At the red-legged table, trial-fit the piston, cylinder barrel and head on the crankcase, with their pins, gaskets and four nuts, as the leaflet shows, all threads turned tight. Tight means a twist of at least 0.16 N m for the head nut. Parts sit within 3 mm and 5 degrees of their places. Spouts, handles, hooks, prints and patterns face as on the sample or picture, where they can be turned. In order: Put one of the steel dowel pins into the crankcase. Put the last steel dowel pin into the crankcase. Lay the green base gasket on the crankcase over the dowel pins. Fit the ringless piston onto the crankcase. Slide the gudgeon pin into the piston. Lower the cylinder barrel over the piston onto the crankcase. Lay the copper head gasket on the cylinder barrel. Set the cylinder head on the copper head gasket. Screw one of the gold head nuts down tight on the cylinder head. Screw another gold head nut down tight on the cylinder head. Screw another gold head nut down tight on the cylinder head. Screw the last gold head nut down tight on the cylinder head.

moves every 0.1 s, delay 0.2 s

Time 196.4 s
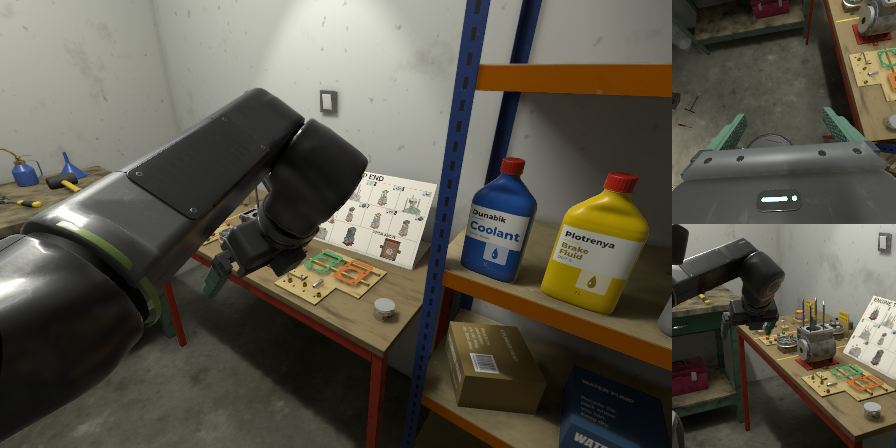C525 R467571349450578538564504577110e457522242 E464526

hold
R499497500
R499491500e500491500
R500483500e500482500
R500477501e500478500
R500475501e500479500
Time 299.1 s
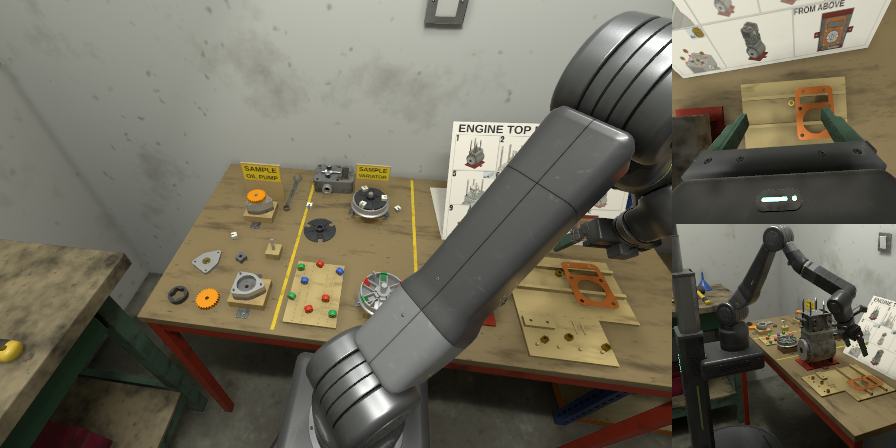C545 R641645363505591542599501487105e565531317 E509546

R527534488507500499500
R520525491506500499500
R512514495
R504505498
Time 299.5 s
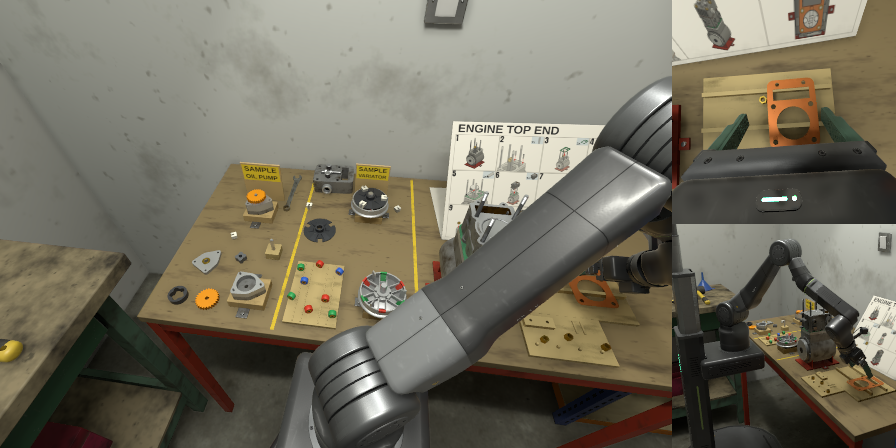C545 R653661358506585552599500488105e581544315 E509546

R500501499
R499500499501500500500
hold
hold
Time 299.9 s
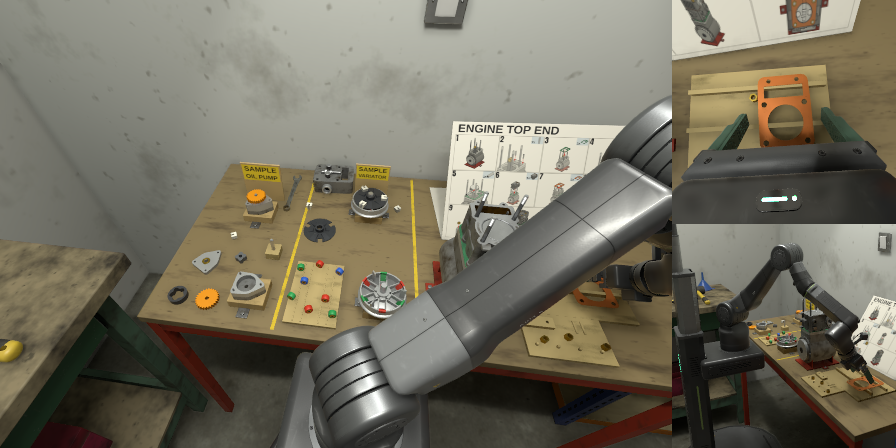C545 R655663357507584554599500488105e585547314 E509546

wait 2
R499498500
hold
R499498499
hold
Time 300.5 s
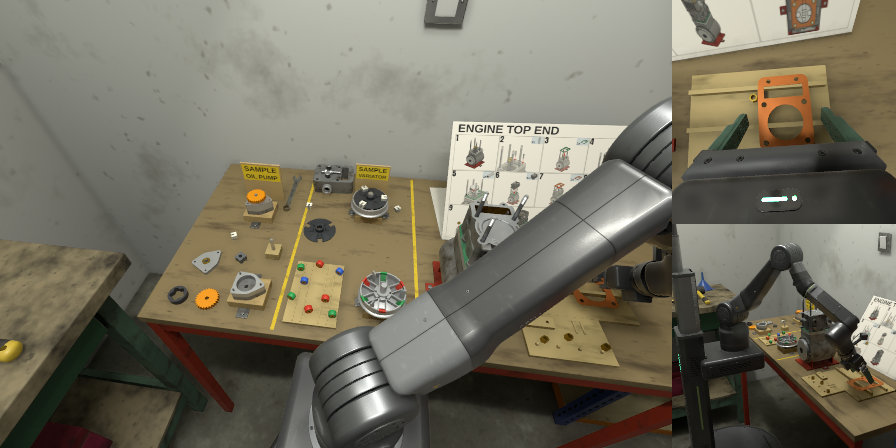C545 R655663357507584554599500488105e586548314 E509546

hold
hold
R499506503
R500512506
R500515506
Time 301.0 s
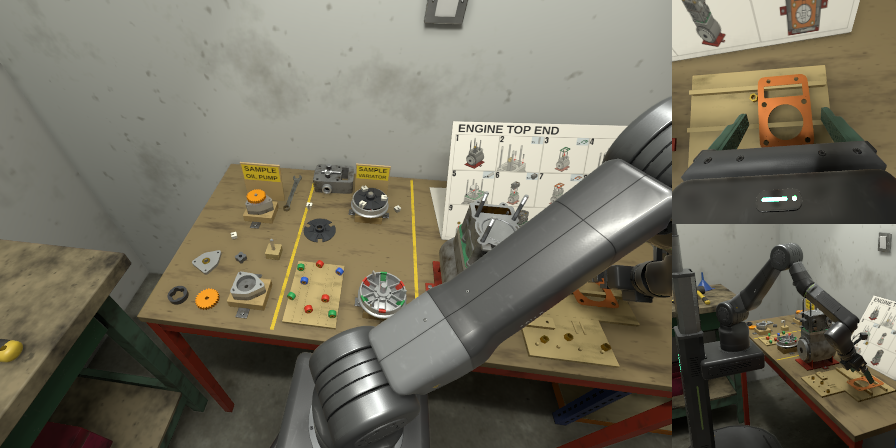C545 R656663357507584554599500488105e585547314 E509546

R500514504
R499512502
R499509500
hold
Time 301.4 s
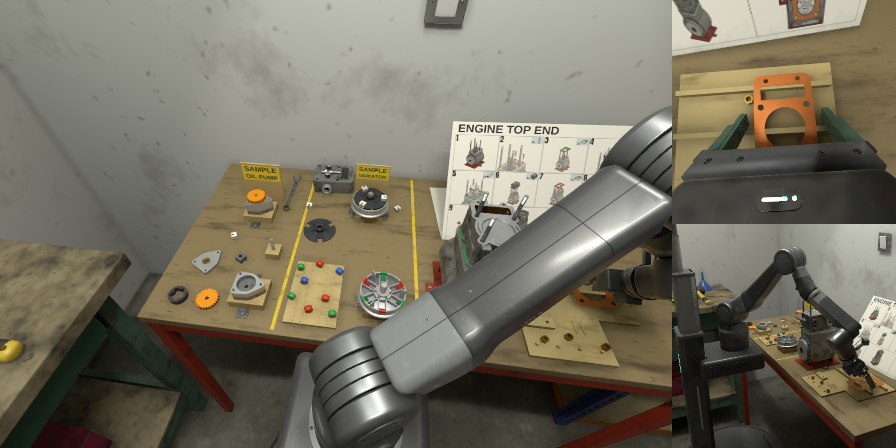C545 R656669359506584554599500488105e588551316 E509546

hold
hold
R499500500500500500497
hold
hold
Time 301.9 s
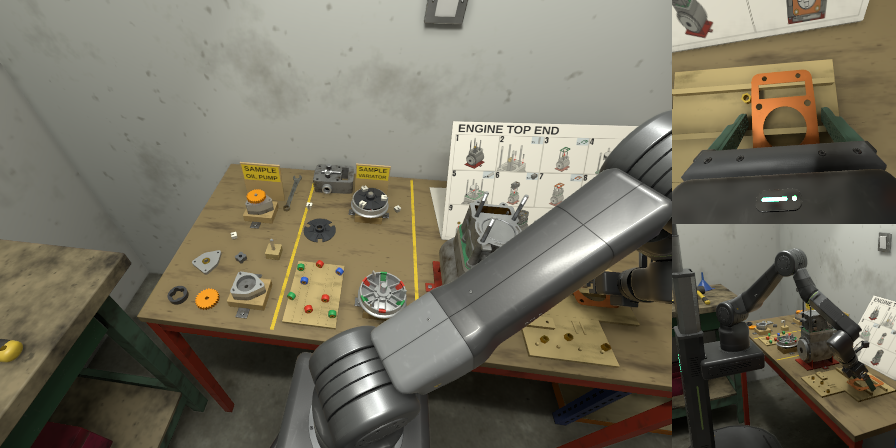C545 R656672359507584554599500488105e589553316 E509546

hold
R499499499500500499497
hold
R498499500500500500497
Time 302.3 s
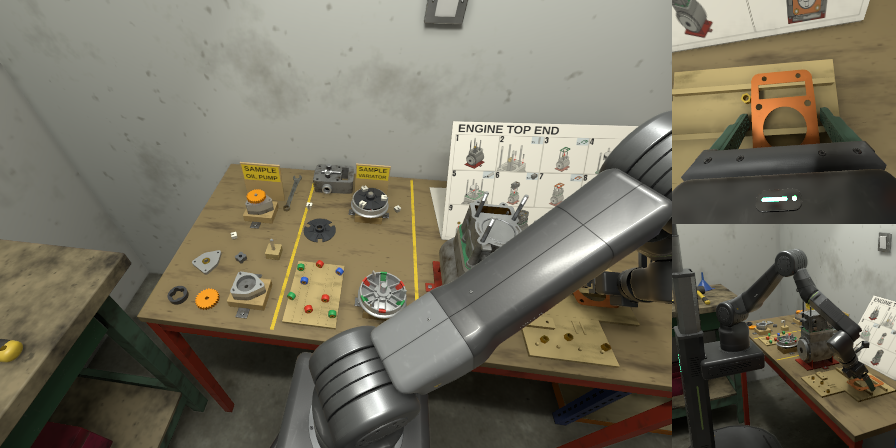C545 R656672359506584554599500488102e589553316 E509546

hold
R499499500500500500497
hold
R499499499500500500497
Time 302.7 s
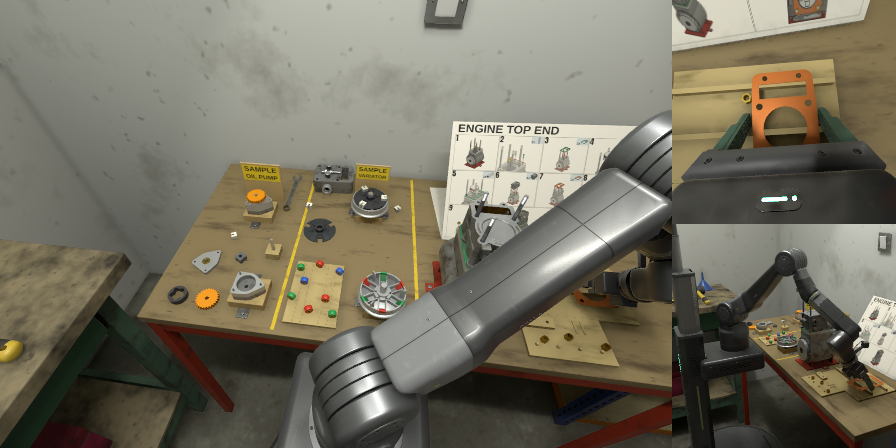C545 R656672359507584554599500488096e589553316 E509546

hold
hold
hold
R499493500
R499484500
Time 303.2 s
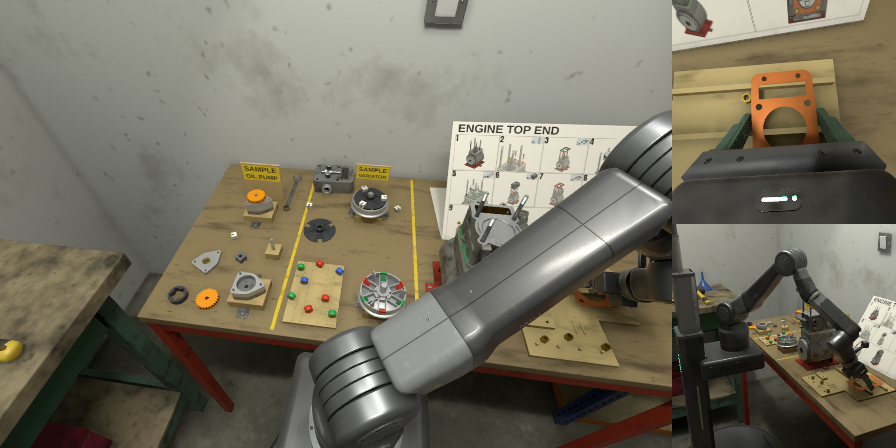C545 R656672359507584554599500488092e589553316 E509546

R495473501
R487464502
R478458503
R472455504
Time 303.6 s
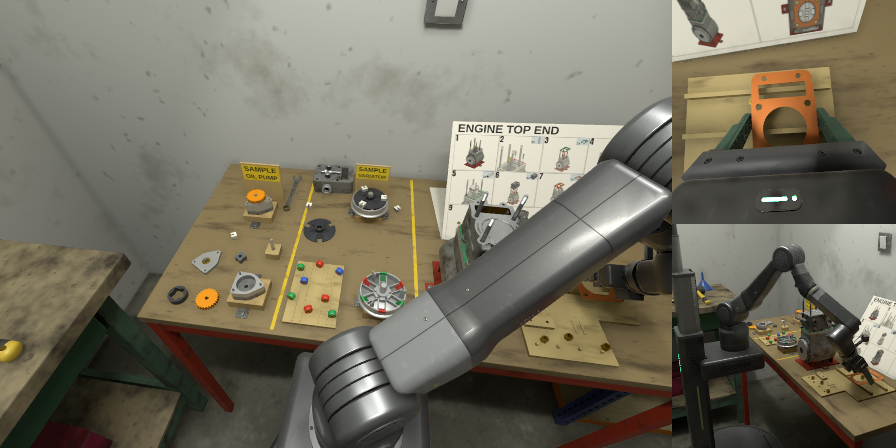C545 R654664360507584554599500488092e586549316 E509546

R470454505
R469454505
R469454505
R468454505
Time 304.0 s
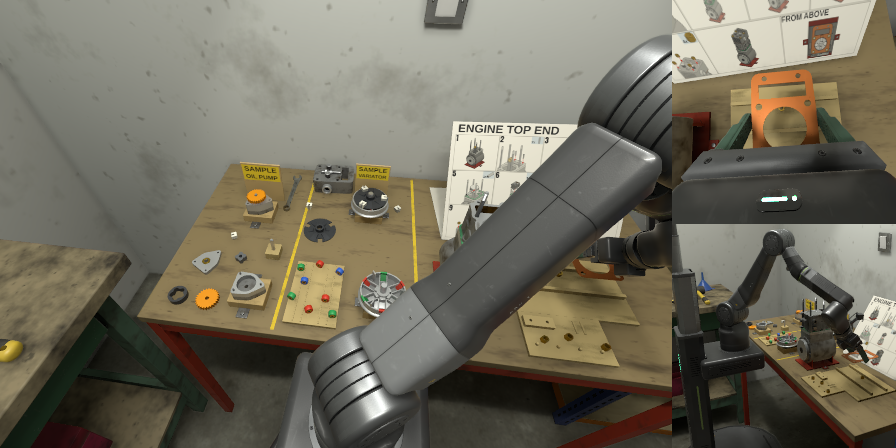C545 R643644362507584554599500487092e572535313 E509546

R468454505
R469453505
R469453505
R469454506500501500500
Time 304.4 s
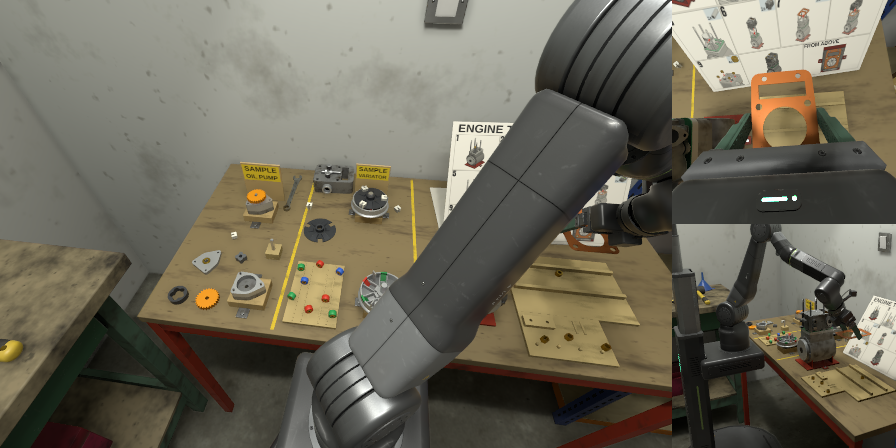C545 R629625364507584554599500487092e554522309 E509546

R467456505
R464458502
R460463498
R454471494
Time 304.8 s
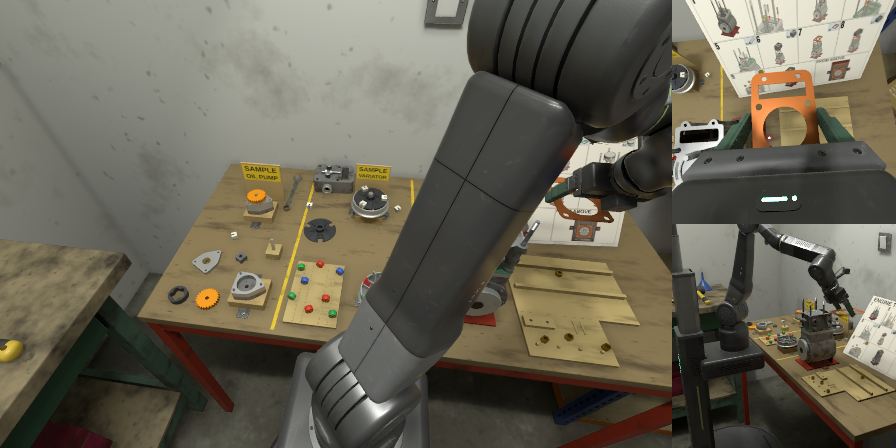C545 R618607366508584554599500486092e537514303 E509546

R450481489
R448491485500500501500
R450497483
R455500484
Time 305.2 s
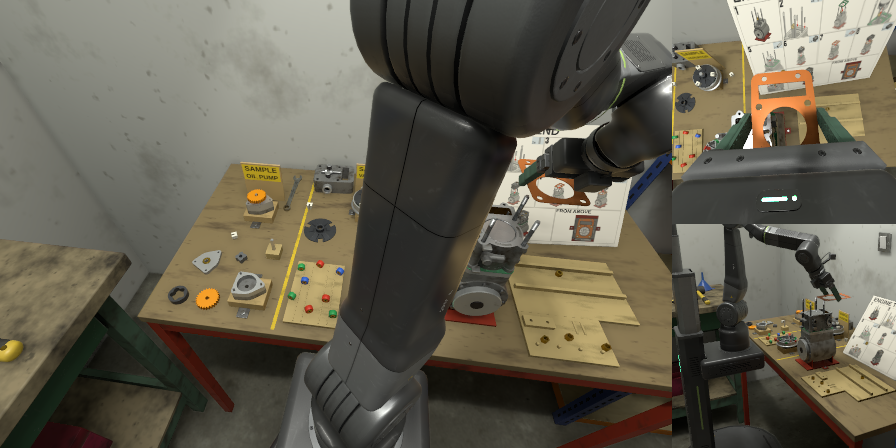C545 R596594363508584554599500486092e518510292 E509546

R467504488
R483508494
R495508499
R499505501
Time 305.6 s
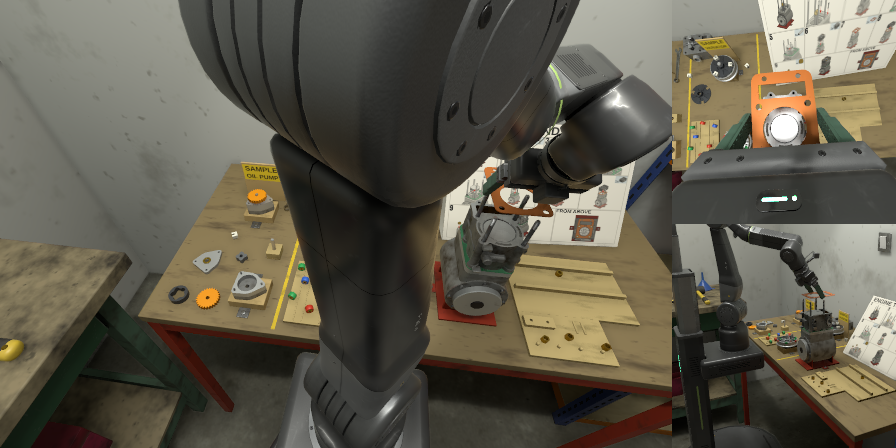C545 R579595357508584554599500486092e504509280 E509546

R499501500
hold
hold
hold
hold
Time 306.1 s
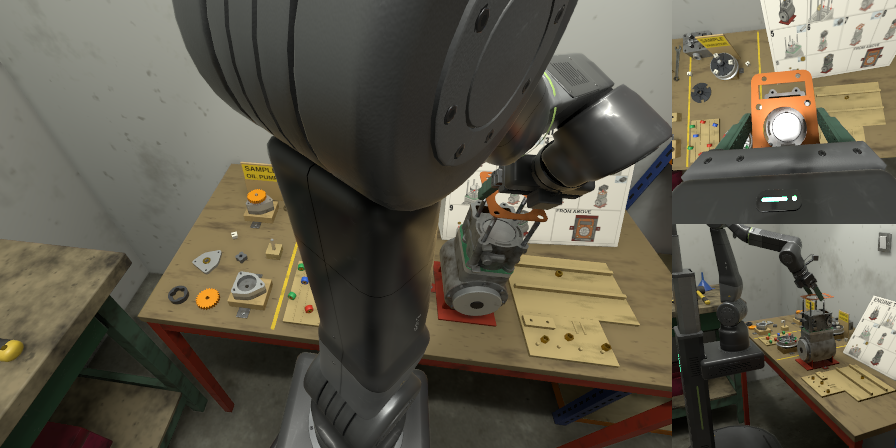C545 R579597357507584554599500486092e503509280 E509546

R501500501
hold
hold
R499500500
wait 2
R500503500500500499500
R499506499
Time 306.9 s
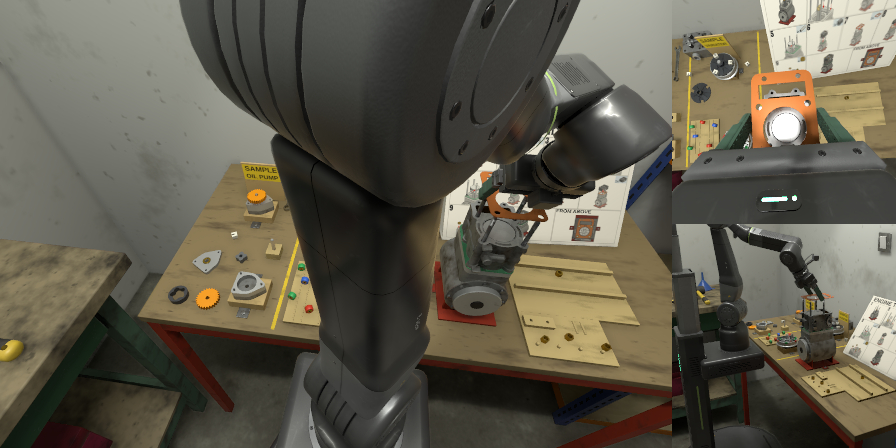C545 R579597357507584554599500486092e503509280 E509546

R499506499
R500504500
R500504500
R499503500
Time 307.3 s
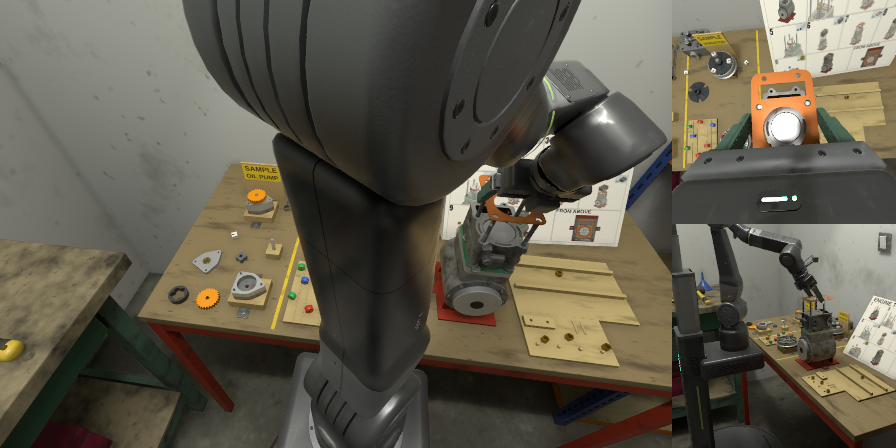C545 R579599357508584554599500486092e504509280 E509546

R499502500
hold
hold
hold
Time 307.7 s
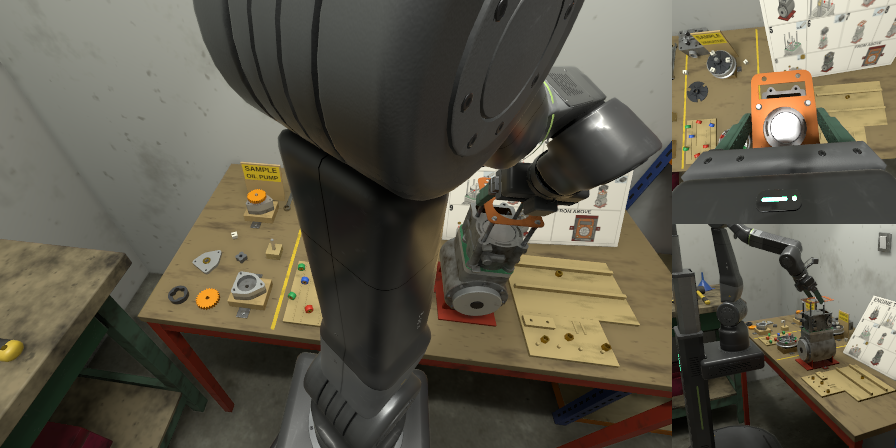C545 R579601357508584554599500486092e504509281 E509546

R500506500
R500513500
R500518500
R499520500
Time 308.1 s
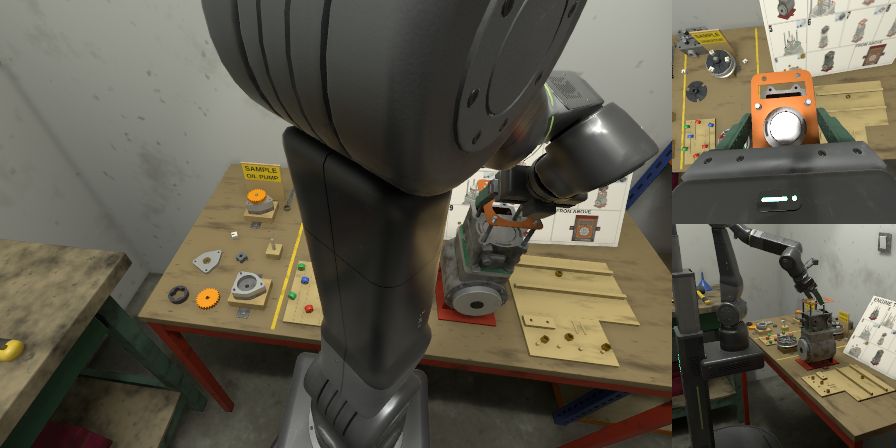C545 R579603357508584554599500486092e505509281 E509546

R499520500
R499518500
R499514500
R499509500
